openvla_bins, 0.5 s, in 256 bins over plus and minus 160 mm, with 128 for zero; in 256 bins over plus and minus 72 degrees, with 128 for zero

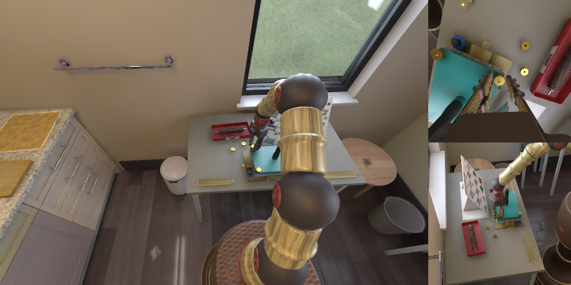R 232 19 1055, 0 61 80, -50 -69 52, 33. Base. Camera 951, 0 -60 -80

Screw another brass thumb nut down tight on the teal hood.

128 128 128 129 89 77 38 128 128 128
